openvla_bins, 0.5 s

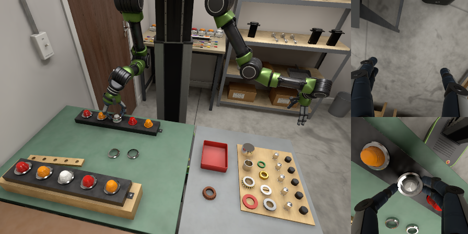R -330 -10 1068, -2 75 66, 85 -33 41, 47, tips 0 -32 145, 12 33 147, -12 32 147. L 705 -15 1136, -3 76 65, -1 -65 76, 126, tips 0 75 145, 12 -74 147, -12 -74 147. Camera 761, 3 -76 -65

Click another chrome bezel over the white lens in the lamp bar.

128 143 141 128 128 128 66 128 128 128 128 128 128 128 128 128 128 128 128 128 128 128 255 128 128 128 128 128 128 128 128 128
